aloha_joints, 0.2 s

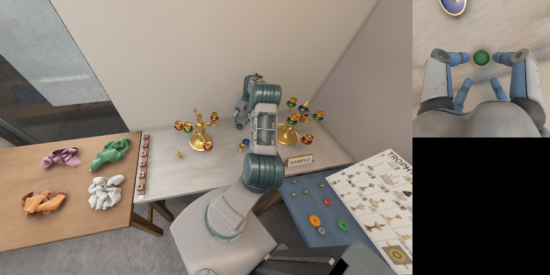R joints 79 -40 51 66 0 62 -36, 483 -474 868, 0 0 -100, 100 -4 0, 71, tips 0 -45 157, 45 0 157, 0 45 157, -44 0 158. Torso joints 582. Base. Head -33 51. Camera 4 122 1549, 53 -34 -77, -54 -84 0
[1.374, -0.698, 0.896, 1.152, -0.004, 1.089, -0.634, 0.44, 0.000, -0.045, 0.157, 0.045, 0.000, 0.157, 0.000, 0.045, 0.157, -0.044, 0.000, 0.158, 0.582, 0.000, 0.000, 0.000, -0.573, 0.885]

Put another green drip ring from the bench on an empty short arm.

[1.371, -0.696, 0.944, 1.166, -0.004, 1.028, -0.634, 0.44, 0.000, -0.045, 0.157, 0.045, 0.000, 0.157, 0.000, 0.045, 0.157, -0.044, 0.000, 0.158, 0.582, 0.000, 0.000, 0.000, -0.572, 0.885]
